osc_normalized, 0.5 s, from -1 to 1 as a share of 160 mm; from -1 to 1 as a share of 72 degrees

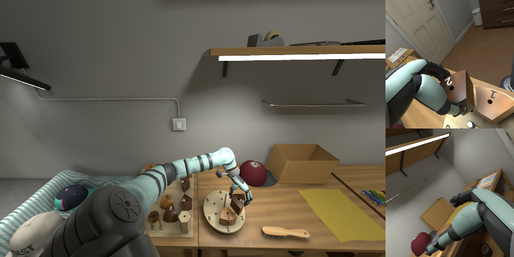R 320 -273 1075, 49 87 -2, 87 -49 6, 81, tips 13 -10 103, 18 89 104, 3 90 105. L 456 187 966, -28 -8 -96, -28 96 0, 50, tips 13 -8 104, 18 -70 105, 3 -70 105. Base. Head 46 28. Camera 65 66 1537, 60 64 -48, 72 -69 -1

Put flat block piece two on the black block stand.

[0.000, 0.000, 0.000, 0.000, 0.000, 0.000, -1.00, 0.000, 0.000, 0.000, 0.000, 0.000, 0.000, 0.000, 0.000, 0.000, -0.004, 0.009, -0.250, 0.000, 0.000, 0.000, 0.14, 0.000, 0.000, 0.000, 0.000, 0.000, 0.000, 0.000, 0.000, 0.000, 0.000, 0.000, 0.000, 0.000, 0.000]
